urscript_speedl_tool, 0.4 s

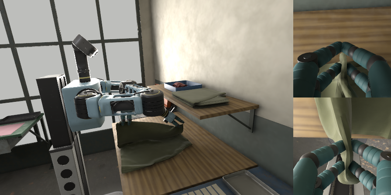R -157 377 879, -14 99 6, 25 9 -96, 1, tips 18 0 130, 19 17 130, -19 16 130, -19 -1 130. L 206 478 1017, 75 64 14, 18 0 -98, 0, tips 19 4 131, 19 -5 133, -19 -6 132, -19 10 131. Base. Camera 589, -2 25 97, 100 8 0

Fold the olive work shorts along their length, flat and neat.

speedl(in_tool([0.005, 0.075, 0.043, 0.07, -0.15, 0.03]), a=5) # right
rq_move(255) # right
set_thumb([0.000, 0.000, 0.000]) # right
set_index([0.000, 0.000, 0.000]) # right
set_middle([0.000, 0.000, 0.000]) # right
set_ring([0.000, 0.000, 0.000]) # right
speedl(in_tool([-0.011, 0.035, 0.015, -0.04, 0.00, 0.03]), a=5) # left
rq_move(255) # left
set_thumb([0.000, 0.000, 0.000]) # left
set_index([0.000, 0.000, 0.000]) # left
set_middle([0.000, 0.000, 0.000]) # left
set_ring([0.000, 0.000, 0.000]) # left
set_base([0.000, 0.000, 0.000])
